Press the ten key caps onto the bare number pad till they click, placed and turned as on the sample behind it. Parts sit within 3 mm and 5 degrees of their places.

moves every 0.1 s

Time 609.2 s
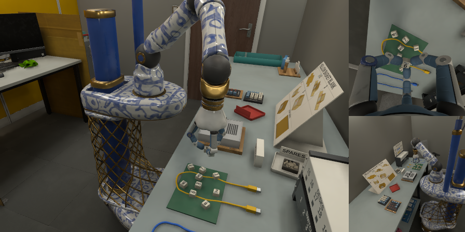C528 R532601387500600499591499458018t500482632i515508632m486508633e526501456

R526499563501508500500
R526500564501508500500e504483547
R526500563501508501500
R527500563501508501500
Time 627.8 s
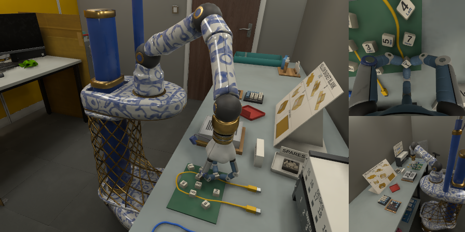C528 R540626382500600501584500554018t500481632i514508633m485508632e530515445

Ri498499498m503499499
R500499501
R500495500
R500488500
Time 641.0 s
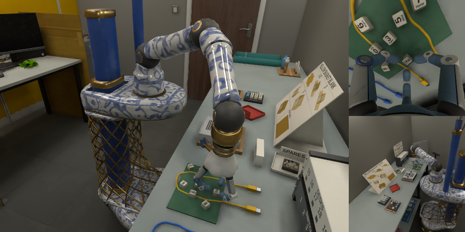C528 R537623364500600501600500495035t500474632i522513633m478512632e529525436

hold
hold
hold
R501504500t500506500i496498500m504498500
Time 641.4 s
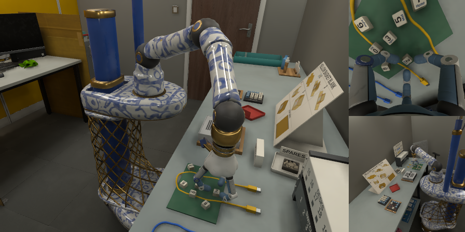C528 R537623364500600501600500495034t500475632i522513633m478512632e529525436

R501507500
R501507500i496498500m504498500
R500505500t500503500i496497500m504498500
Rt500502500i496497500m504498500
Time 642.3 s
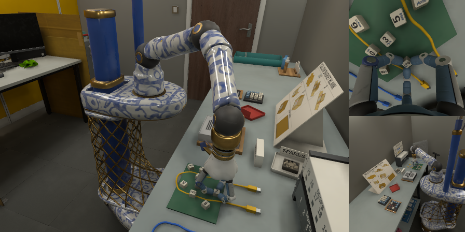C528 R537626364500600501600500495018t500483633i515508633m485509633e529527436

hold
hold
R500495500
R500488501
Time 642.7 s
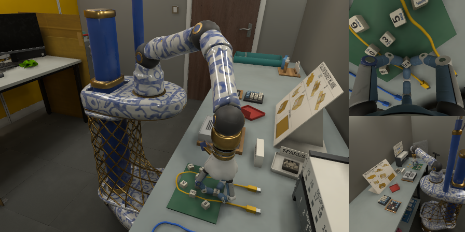C528 R537625364500600501600500495018t500482632i514508632m485508632e529526436

R501477502e501488508
R503467504500501500500m503499499e502484511
R509462513500503500500
R516462523500506500500
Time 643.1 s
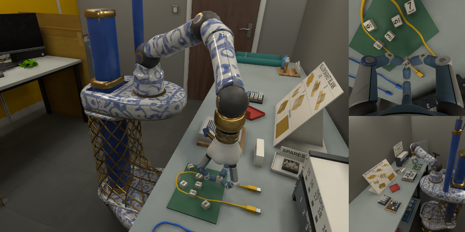C528 R539612367500600500600500493018t500482632i514508632m485508632e530518442

R524470536500509500500
R531481547501511500500
R534490554501513501500e517483545
R534497557501514501500e517487548
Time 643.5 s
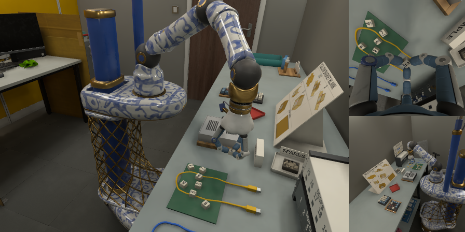C528 R551603386500600500597500476018t500482632i514508632m485508632e535508459

R534499559500514500500e512488547
R531500560500514500500e509490547
R529500560501514501500
R529499561501514500500
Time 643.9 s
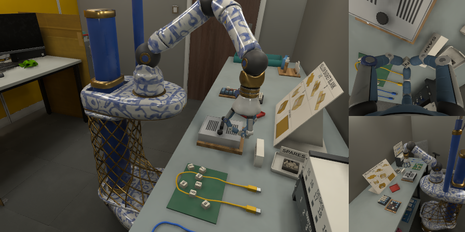C528 R565603413500600500590500456018t500482632i514508632m485508632e539503481

R527499560501514500500
R524500561501514500500e499497544
R523500562501514500500e497499545
R521499562501514500500e494499543
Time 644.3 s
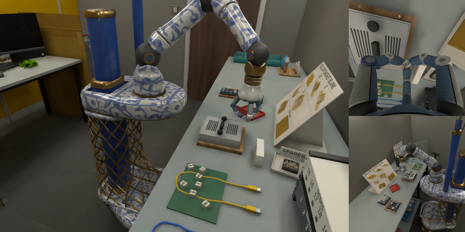C528 R576603441500600500578500437018t500482632i514508632m485508632e537500501

R519499562500514500500e492500541
R518500563500514500500e490501540
R516500563501514500500e489503539
R514500563501514500500e488504538
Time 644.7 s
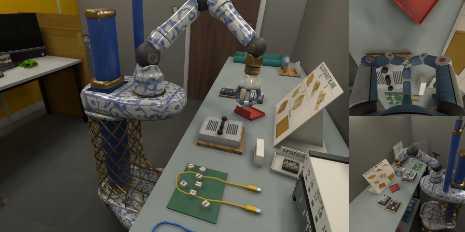C528 R583603466500600499565499424018t500482632i514508632m485508632e533501520

R512500564501514500500e486505536
R511500565501514500500e484506535
R509500565501514500500e483508534
R508500565500514500500i498498498m502498499e483509532
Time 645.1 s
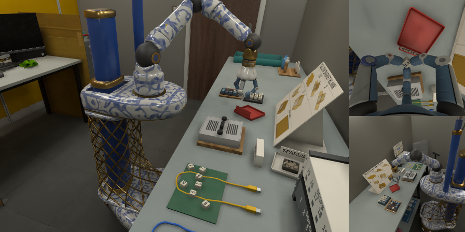C528 R588603498500600500544500410018t500482632i514508632m485508632e525504536

R506500566500514500500e482510530
R504500566501514499500e482511529
R502500566501514499500e482513528
R501500566501514500500e484514525
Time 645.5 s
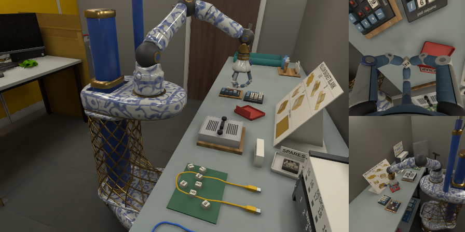C528 R590603524500600499527499404018t500482632i515507632m485508632e517509549

R499503567501514500500e485517523
R497508566501513500500e487519522
R497517558501512500500e491522519
R497524547501510500500
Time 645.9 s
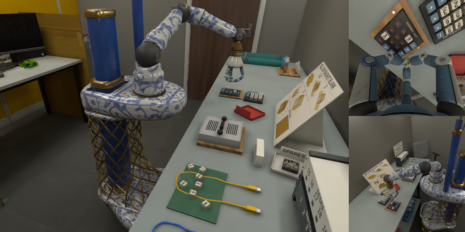C528 R588607557500600499504499400018t500482632i515507632m485508632e511518559

R497526533501507500500
R498525519501504499500
R500519508501502499500
R500511501
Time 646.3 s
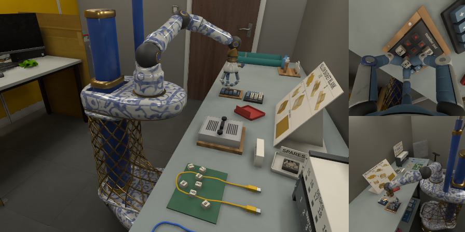C528 R587617567500600499497499400018t500482632i515507632m485508632e511526563

R500504499
R500501499
hold
hold
hold
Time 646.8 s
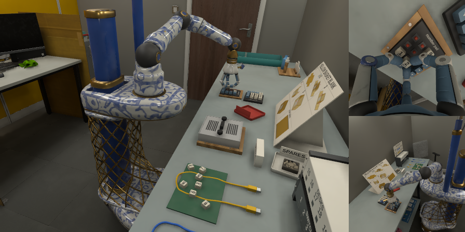C528 R587618567500600500497500400018t500482632i515507632m485508632e512526563

R499504499500499501500
R499508498
R500507498
R500504499
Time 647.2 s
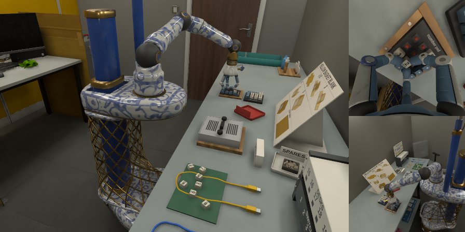C528 R587621566499600500498500400018t500482632i515507632m485508632e513527563

hold
hold
hold
Rt500501500i499500500m502499499
R499500500500499500500t500500501i499500500m501500500
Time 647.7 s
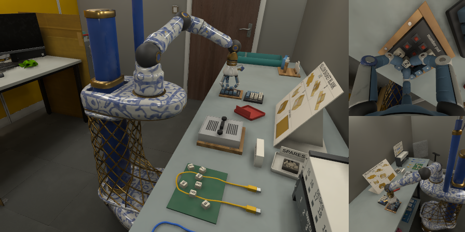C528 R587621566499600500498500400018t500482632i515507632m485508632e513527563

Rt500499500i501501500m499501500
Rt500498500i502501500m498501500
Rt500497500m497501500
Ri502501500
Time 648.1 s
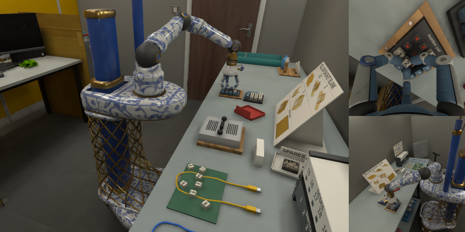C528 R587621566499600500499500400021t500481632i516508632m484509632e512527563

Rt500498500
Rt500498500
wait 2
Rt500501500
Rt500501500m498501501
Rt500503501i498500501m501500501
R501497500t500505501i496499501m504499501
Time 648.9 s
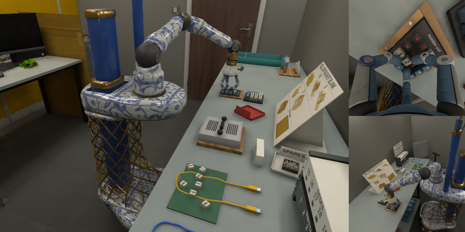C528 R587621566499600500498500400024t500479632i517509632m483509632e512527563

R501495500
R501496500t500505500i495498500m505498500
Rt500504500i495497500m505497500
Rt500504500i495497500m505497500
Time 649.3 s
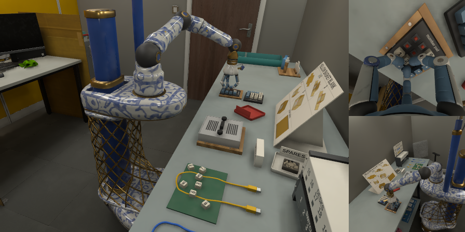C528 R588620566499600500498500400013t500485633i512507633m488508633e513527563

R500501500t500504500i495497500m505497500
R500502500t500504500i495497499m505497499
R500503500t500505500i495497499m505497499
Rt500505500i496498500m505497500
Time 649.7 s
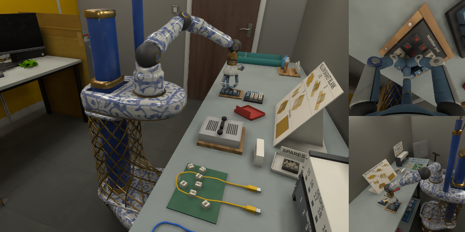C528 R588621566499600500498500400000t500491633i507503633m493504633e513527563

R500501500500499500500t500505500
R500501500500494500500t500504497i494497496m505497496e499503502
R500501500500489500500t500512490i483491485m516491485
R500502500499492500500t500519483i475486473m524486473
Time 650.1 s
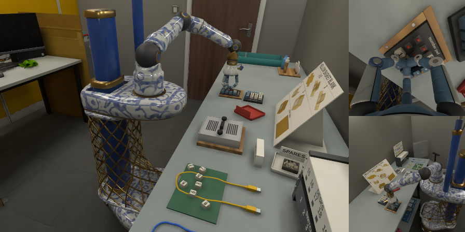C528 R588621566499600500509500400000t500493632i505503633m494503632e513527563

R500501500500497500500t500521481i473485469m527485469
R499498500500499500500t500520483i474485471m525485471
R500497500m525486472
R500497500
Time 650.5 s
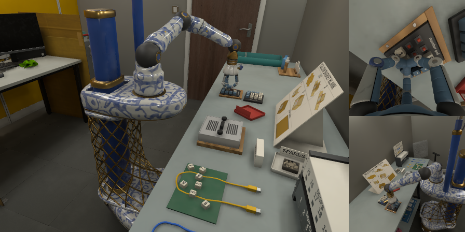C528 R588620566499600499510499401000t500494632i505503632m495503632e512527563

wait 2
Rt500516486i477488476m522487477
Rt500514488i480489480m519488480
Rt500507492i487494487m512492487
Rt500493498i502503496m497501496
Rt500484501i513509500m486507500
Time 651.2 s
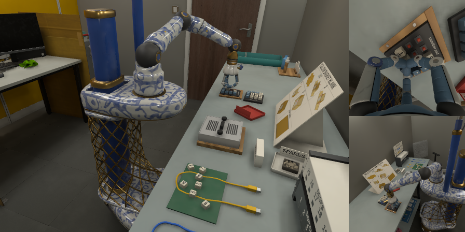C528 R588620566499600499510499401000t500492630i506503631m494503631e512527563

Rt500484502i515510502m484508502
Rt500489503i512507503m487507503
Rt500496501m494503502
Rm499501500
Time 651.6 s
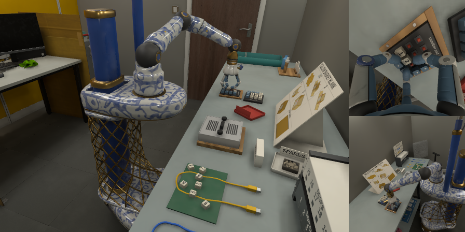C528 R588620566499600499510499401030t500477633i519512633m480510633e512527563

Rt500501500
Ri499500500m501500500
hold
Ri499499500m501500500
hold
Rt500503500i498498500m503499500
R500499500t500505500i496497500m505498500
Ri495497500
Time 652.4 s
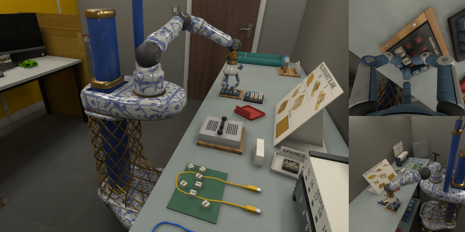C528 R588620566499600499510499401022t500481633i516509633m484509633e512527563

R500499500t500504500i495497500m505498500
Rt500504500i495497500m504498500
Rt500504500i495497500m504497500
Rt500504500i495497500m504497500
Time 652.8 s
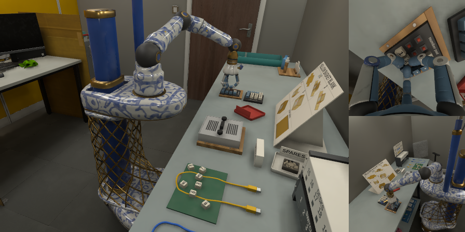C528 R588620566499600499510499401011t500486633i511506633m488507633e512527563

R500502499t500504500i495497500m504497500
R500504499t500505500i495497500m505498500
R500507500t500505500i495497500m505498500
R499510500t500505500m505498500
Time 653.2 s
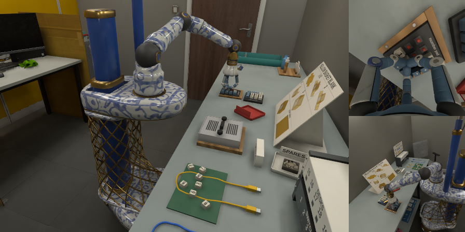C528 R588621566500600499510499400001t500491633i506504633m492505633e513527563

R499510500t500505500m504497500
R499511501t500504497i494497496m506497496
Rt500511491i484491486m516491486
Rt500518484i476486474m524486475
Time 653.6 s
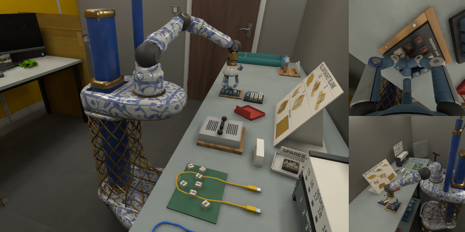C528 R588621566500600500510500400000t500493631i505504631m494503631e513528563

Rt500520483i475485472m524485473
Rt500518486i475485475m524487476
Ri476486475m523487476
R499504500t500510491i484490484m516491485
R499497500t500494499i501500497m499501497
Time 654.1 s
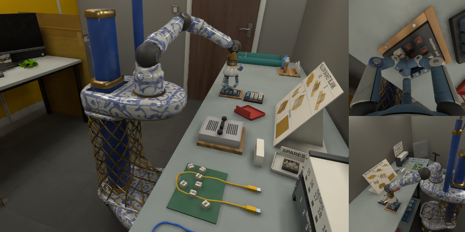C528 R588621566500600499510499400000t500494630i505503631m494503630e513528563

R498483500t500483502i515508502m486509502
R498468497t500482503i516510503m484510503
R495459489500498500500i514509503e490476494
R492456479500497500500e487471491
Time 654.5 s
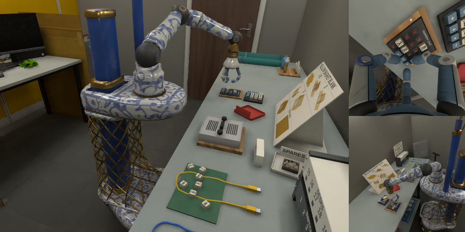C528 R586607563500600500512500401031t500476633i520512633m480511633e510520561

R486461465500495501500e486467487
R482470453500493501500e486466484
R479482445500491500500e488468482
R476492439499491500500e491471479
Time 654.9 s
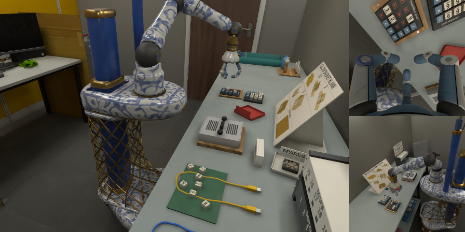C528 R578596541500600501523501403034t500475633i522513633m478512633e504505554

R475497437499491501500e495474477
R475499438499490501500e498477476
R475500437499490501500e500478474
R475500437499491500500e502480472
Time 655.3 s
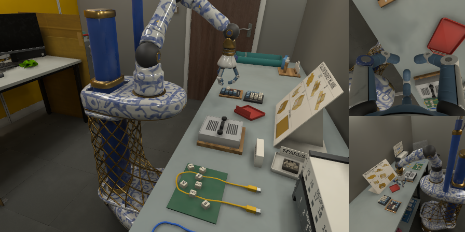C528 R567596514500600501537501407034t500475633i522513633m478512633e502494542

R476500437499491500500e504481471
R475500437498490501500e506483469
R475500437498490501500e507485467
R476500437499490500500e508488466
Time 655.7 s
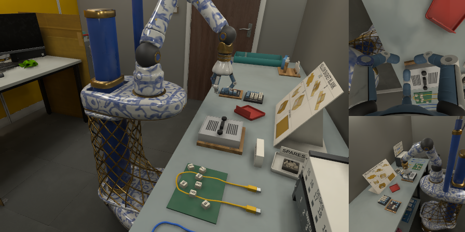C528 R557596487500600501550501413034t500475633i522513633m478512633e504485528

R475500437499491500500
R475500437499491501500
R475500437499490501500
R476500437499490500500e514498465
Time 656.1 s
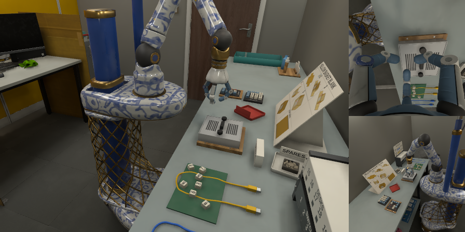C528 R546596459500600501562501422034t500475633i522513633m478512633e509481511

R475500437499491500500e516502466
R475501437499491500500e517504464
R475501436499490500500
R476500436499490501500
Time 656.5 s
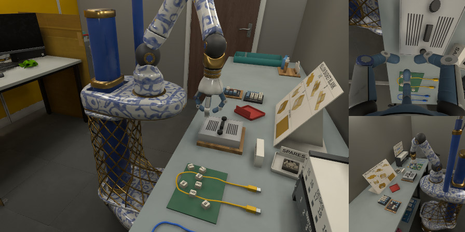C528 R536596431500600501573501432034t500475633i522513633m478512633e516483494

R475500437499491501500
R475501437499491500500e513515456
R475505438499491500500e512519454
R476511438499491500500e509522450
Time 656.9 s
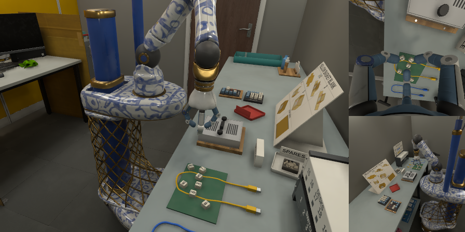C528 R525597404500600502582501443034t500475633i522513633m478512633e522489474

R476520438499490499500e505527445
R476528440499491499500e502532443
R479536448499492500500
R483541457499493500500
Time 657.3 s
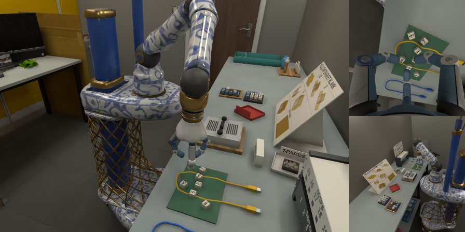C528 R516611379500600502589501454034t500475633i522513633m478512633e524503449

R488538470498496499500
R493531483498498499500
R497521493
R500512498
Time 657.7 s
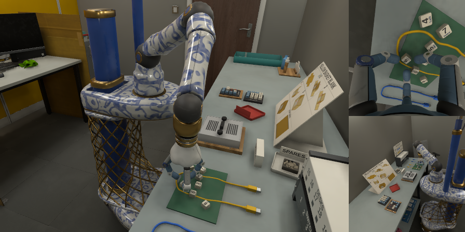C528 R513623372500600501590500457034t500475633i522513633m478512633e522514438

R500506500
hold
hold
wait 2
R500504499t500507500i496497500m505497500
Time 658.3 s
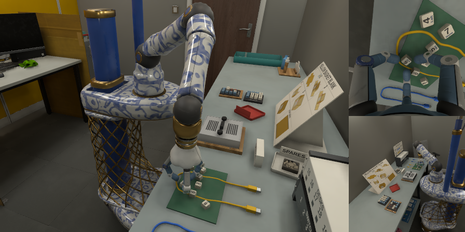C528 R513624372500600501590500457034t500475633i522513633m478512633e522514437

R499507499
R499506500i496497500
R500504500t500504500i496498500m505497500
Rt500503500i496498500m505497500
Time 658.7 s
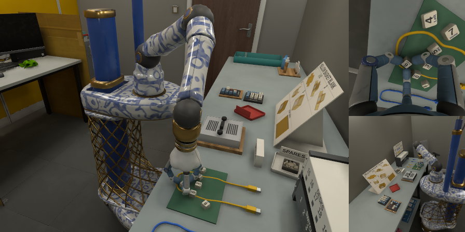C528 R513626372500600501590500457022t500482633i517510633m483509633e522516436

Rt500503500i496498500m505497500
Rt500498499i496498500m500500499
Rt500501499i498499499m502499498
Rt500503497i496498497m505497496
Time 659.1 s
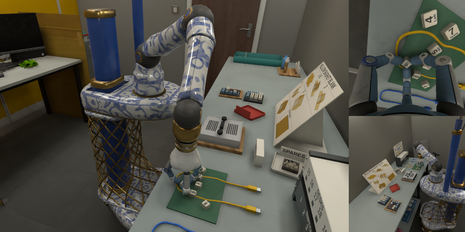C528 R513626372500600501590500457019t500482633i515508633m485509633e522516436

Rt500503499i498499498m504498498
hold
hold
R500495500
